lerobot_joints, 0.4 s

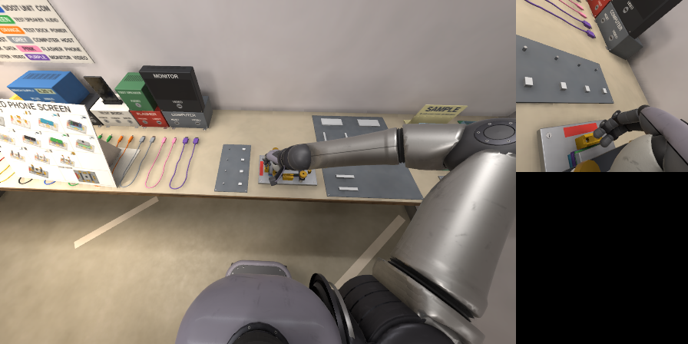R joints 120 37 42 120 54 31 -110, 466 -36 65, 0 0 -100, 83 56 0, 50, tips 8 4 104, 20 66 105, 6 66 105, -9 34 55. Torso joints 763. Base. Head 2 58. Camera 119 0 597, 53 2 -85, 4 -100 0
{"j1.pos": 119.9, "j2.pos": 37.2, "j3.pos": 41.7, "j4.pos": 120.2, "j5.pos": 54.0, "j6.pos": 30.8, "j7.pos": -109.6, "grip.pos": 62, "thumb_x.pos": 7.8, "thumb_y.pos": 3.8, "thumb_z.pos": 103.8, "index_x.pos": 19.9, "index_y.pos": 66.5, "index_z.pos": 104.9, "middle_x.pos": 5.7, "middle_y.pos": 66.1, "middle_z.pos": 104.7, "ring_x.pos": -8.5, "ring_y.pos": 33.8, "ring_z.pos": 55.4, "t1.pos": 762.8, "forward.pos": 0.0, "left.pos": 0.0, "turn_left.pos": 0.0, "pan.pos": 2.4, "tilt.pos": 57.9}

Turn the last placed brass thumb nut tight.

{"j1.pos": 119.2, "j2.pos": 33.5, "j3.pos": 41.9, "j4.pos": 114.8, "j5.pos": 58.3, "j6.pos": 28.3, "j7.pos": -111.9, "grip.pos": 51, "thumb_x.pos": 17.8, "thumb_y.pos": 13.6, "thumb_z.pos": 104.4, "index_x.pos": 19.8, "index_y.pos": 66.7, "index_z.pos": 104.9, "middle_x.pos": 5.7, "middle_y.pos": 66.1, "middle_z.pos": 104.7, "ring_x.pos": -8.5, "ring_y.pos": 34.1, "ring_z.pos": 55.1, "t1.pos": 762.5, "forward.pos": 0.0, "left.pos": 0.1, "turn_left.pos": 0.0, "pan.pos": 2.5, "tilt.pos": 57.9}
